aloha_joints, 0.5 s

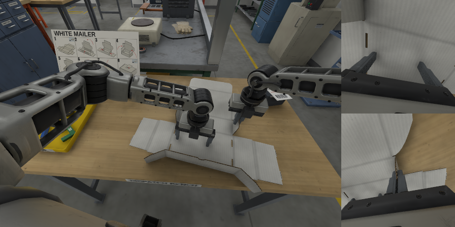R joints 91 25 -115 77 -85 65 -129, 518 -142 860, 4 -1 -100, 0 -100 1, 2. L joints 73 15 -99 88 74 -76 76, 416 15 815, 1 0 -100, 0 -100 0, 109. Torso joints 430. Base. Head 16 49. Camera 113 21 1300, 64 18 -75, 27 -96 0
[1.281, 0.260, -1.732, 1.529, 1.289, -1.330, 1.328, 0.99, 1.594, 0.436, -2.012, 1.343, -1.477, 1.140, -2.254, 0.02, 0.430, 0.000, 0.000, 0.000, 0.271, 0.850]

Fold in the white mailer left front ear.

[1.268, 0.249, -1.748, 1.508, 1.281, -1.327, 1.323, 1.00, 1.700, 0.592, -2.209, 1.942, -2.269, 0.973, -1.469, 0.04, 0.428, 0.000, 0.000, 0.000, 0.271, 0.850]
